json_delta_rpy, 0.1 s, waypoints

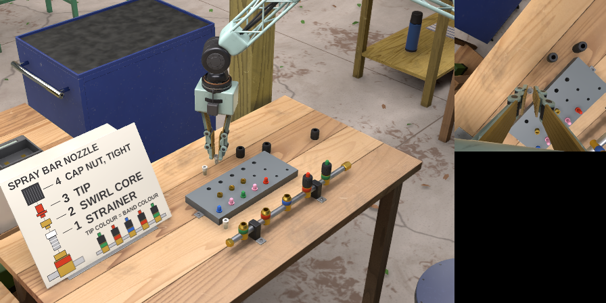R 986 -18 83, 1 0 -100, -98 18 -1, 16. Base. Camera 890 1667 1248, 3 -82 -57, -100 -4 0

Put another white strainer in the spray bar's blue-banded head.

{"arm": {"position": {"x": -60.6, "y": 59.5, "z": 44.4}, "rotation": {"roll": 0.0, "pitch": 0.6, "yaw": 16.0}, "grip": 0.07}, "base": {"forward": -0.2, "left": -0.4, "turn_left": 0.1}}
